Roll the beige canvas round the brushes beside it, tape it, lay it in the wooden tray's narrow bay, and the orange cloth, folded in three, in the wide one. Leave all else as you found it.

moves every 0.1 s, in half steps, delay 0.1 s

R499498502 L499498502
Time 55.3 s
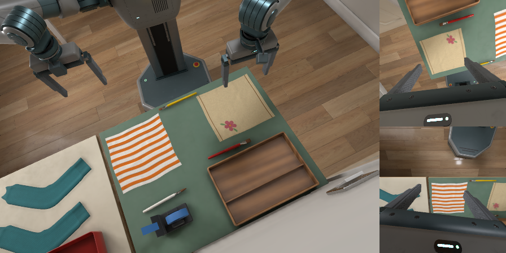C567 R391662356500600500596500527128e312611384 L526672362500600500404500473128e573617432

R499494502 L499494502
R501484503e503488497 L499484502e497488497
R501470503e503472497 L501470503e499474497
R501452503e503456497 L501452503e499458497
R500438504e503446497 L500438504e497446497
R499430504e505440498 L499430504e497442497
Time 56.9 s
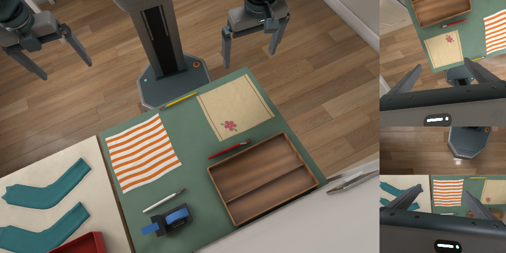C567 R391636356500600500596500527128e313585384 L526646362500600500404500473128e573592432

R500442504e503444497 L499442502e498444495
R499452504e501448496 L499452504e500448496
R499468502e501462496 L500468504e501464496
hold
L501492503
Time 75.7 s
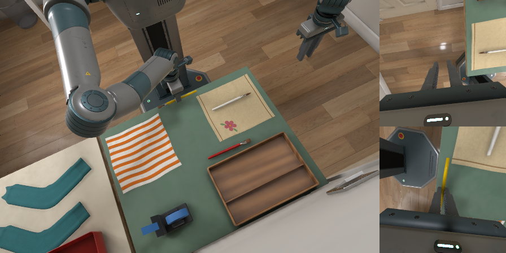C567 R460726378500600499541499409009e424619313 L586692395500600500409500459026e606612477

R496424503e490426497
R496454503502500501500e495454502
hold
hold
hold
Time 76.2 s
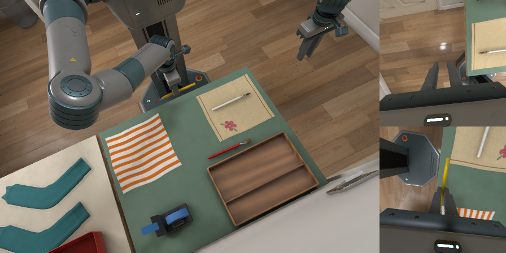C567 R460713378500600500541500409009e423606313 L586692396500600500409500459026e606612477

hold
R542492503
R587488505
R627484506e583480532
R645484507e591482539
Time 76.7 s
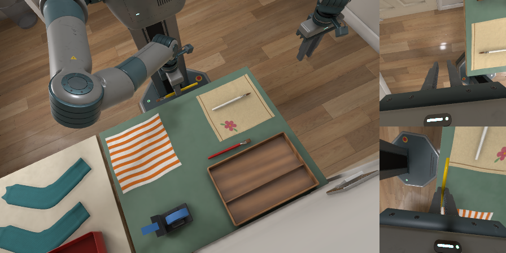C567 R464712378500600500541500409009e426605314 L586692395500600500409500459026e606612477

R649486507e592488544
R649492507e588500544
R647498506e587512549
R645508507e586522550
R636522507
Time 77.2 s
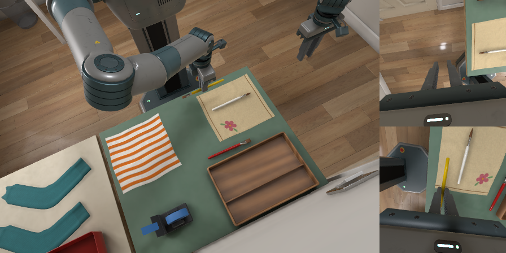C567 R492710379499600500541501409009e444603322 L586692395500600500409500459026e606612477

R618534506
R591554505
R563568503
R536584502
R516590500
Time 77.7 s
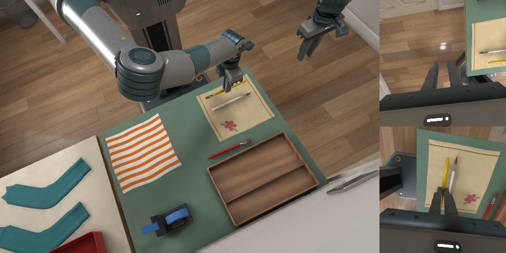C567 R515718380499600500541501409009e457612330 L586692396500600500409500459026e606613477

R506578501
R499556502499502497510
R499532502499500497509
R497514501
hold
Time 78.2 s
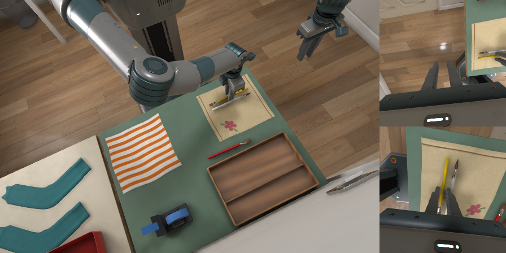C567 R517731380500600500540500408018e460622333 L586692395500600500409500459026e606613477

hold
hold
R497466494
R495436481
R493424446497502498500
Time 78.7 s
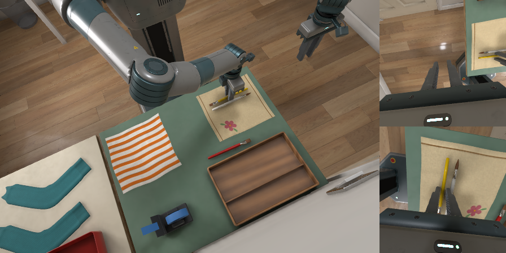C567 R517732379500600500541500409018e459622332 L586692395500600500409500459026e606613477

R489434412494502499503e456444464
R486452380492502498500e446454461 Le501500498
R485466362490502497500e440462460
R483480353490502497500e436474458 Le498506499
R484486352491502495500
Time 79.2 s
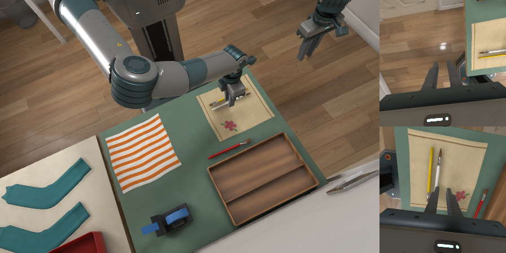C567 R515720363501600496540496408021e451612326 L586692395500600500409500459026e607612477

R485492350491502495500
R483500349490502494504
R483506349489502496500
R484508356489502496500
R488506395
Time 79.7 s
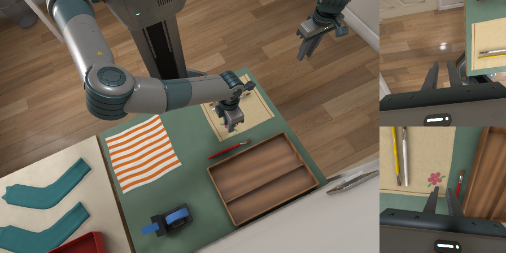C567 R513719335504599491538490408025e439611319 L586692395500600500409500459026e606612477

R491504438
hold
hold
hold
hold
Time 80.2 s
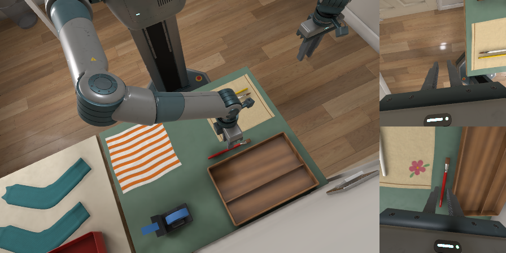C567 R512720321505599487538486408025e434612317 L586692396500600500409500459026e606612477

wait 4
R499496502
hold
R499496502
hold
hold
R503516499
R509536496
R510554494
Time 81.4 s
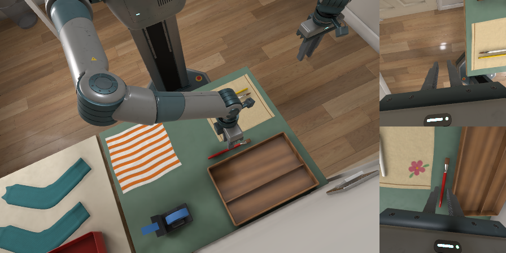C567 R512721321505599487537486408025e435612317 L586692396500600500409500459026e606612477

R508560493
R502554492e516540509
R498542495
R497526496
hold
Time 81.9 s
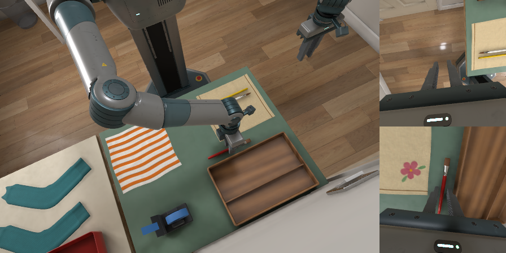C567 R514731319505599487538486408025e438620318 L586692395500600500409500459026e606612477

hold
R499500502500500500475
R499498502
hold
hold
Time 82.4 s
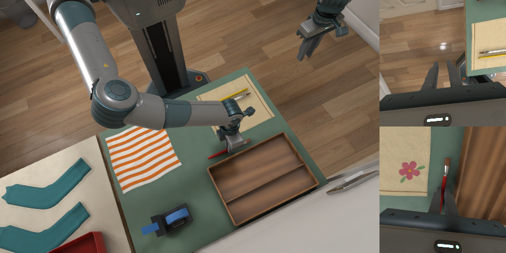C567 R514733319505599487538486408011e438621318 L586692395500600500409500459026e606612477

R497496501
R496484503
R495468504
R493442508
R493420512
R492402514
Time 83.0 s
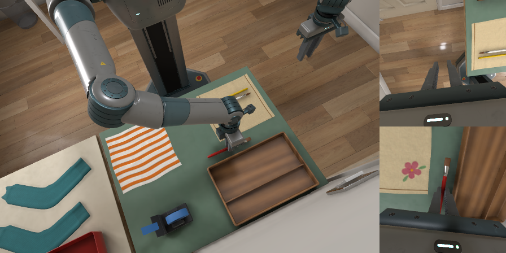C567 R513728320505599487537486408011e437618318 L586692395500600500409500459026e606612477

R492398514
R492422510
hold
hold
hold
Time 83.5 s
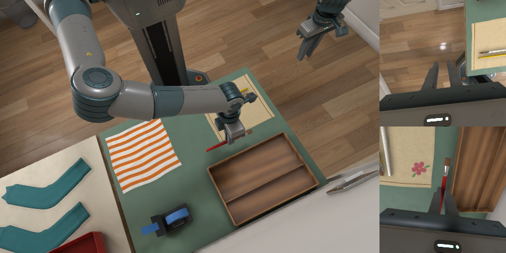C567 R513713322505599487537486408011e434608317 L586692396500600500409500459026e606612477

hold
hold
R498490545502500501500
R500486587504498500500e524482514
R502482625506498501500
R502482641507498504500
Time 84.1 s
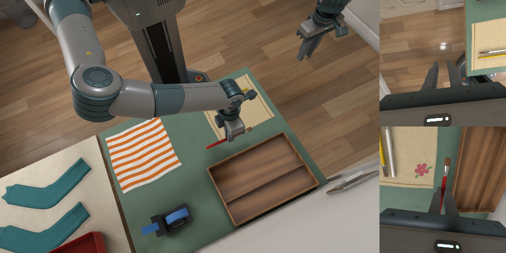C567 R513712326505599488538487408011e435606317 L586692395500600500409500459026e606612477

R502484645509498505500
R499488646509498505500
R498494643510498503500
R499500646510498503500
R502506645510498503500
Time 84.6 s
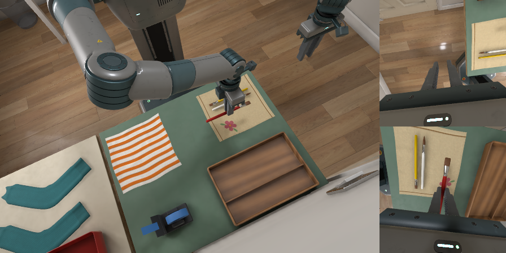C567 R514710353503600493539492408011e445603323 L586692396500600500409500459026e606613477

R501514642509498505500e569518545
R500528628509498505500
R499540609508500502500
R498556581506500501500
R498568556
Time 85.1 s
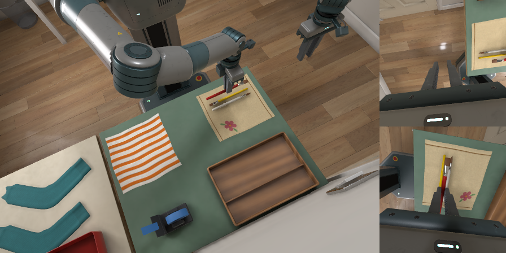C567 R514713379500600498540498408011e457607330 L586692396500600500409500459026e606613477

R498582533
R497586517e512580511
R498574508e502582505
R498552503500500500510e492568498
R497528501500500500507e494546499
